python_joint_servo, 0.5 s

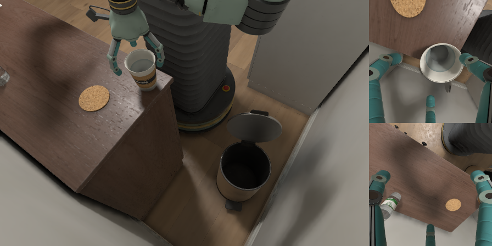R joints 116 44 -96 108 -109 118 114, 450 -218 1134, 0 0 -100, 0 100 0, 142, tips 0 -82 147, 71 41 147, -71 41 147. L joints 84 38 -76 114 128 -123 167, 467 158 1005, 7 -2 -100, -64 -77 -3, 110, tips 0 63 147, 55 -32 147, -54 -31 147. Torso joints 392. Camera 750 545 1480, -35 -31 -88, -56 82 -6
right.servo_j([2.016, 0.775, -1.682, 1.879, -1.898, 2.051, 1.986])
right.gripper.move(0.142)
right.move_thumb(0.000, -0.082, 0.147)
right.move_index(0.071, 0.041, 0.147)
right.move_middle(-0.071, 0.041, 0.147)
left.servo_j([1.458, 0.662, -1.327, 1.984, 2.231, -2.143, 2.916])
left.gripper.move(0.110)
left.move_thumb(0.000, 0.063, 0.147)
left.move_index(0.055, -0.032, 0.147)
left.move_middle(-0.054, -0.031, 0.147)
torso.move(0.392)

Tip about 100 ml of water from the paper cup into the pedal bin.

right.servo_j([2.016, 0.776, -1.682, 1.881, -1.899, 2.050, 1.986])
left.servo_j([1.528, 0.635, -1.433, 2.010, 2.232, -2.054, 2.968])
left.move_index(0.054, -0.031, 0.147)
left.move_middle(-0.054, -0.032, 0.147)
torso.move(0.393)
